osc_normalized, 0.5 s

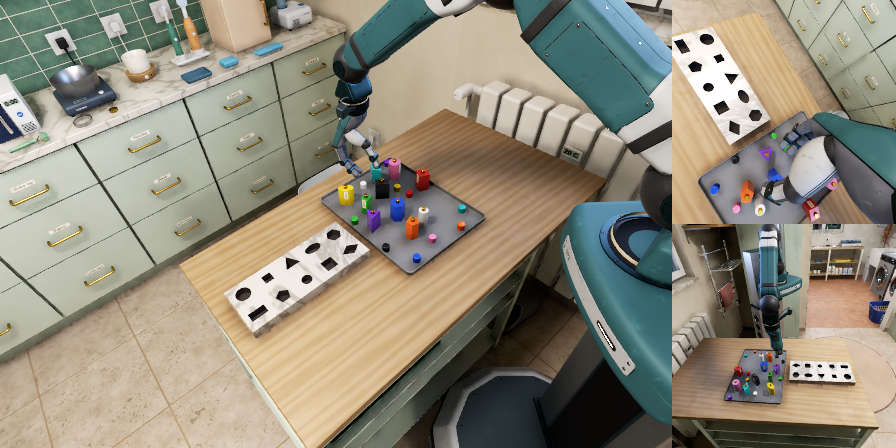R 454 -401 975, -49 34 -80, 67 -43 -60, 54, tips 15 12 124, 21 81 126, 4 81 125. Base. Camera 438 335 1550, 9 -69 -72, -100 -4 -9

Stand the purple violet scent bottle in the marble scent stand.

[-0.009, -0.072, -0.006, -0.001, 0.008, -0.021, -0.13, 0.000, 0.000, 0.000, 0.000, 0.000, 0.000, 0.000, 0.000, 0.000, 0.000, 0.000, 0.000]
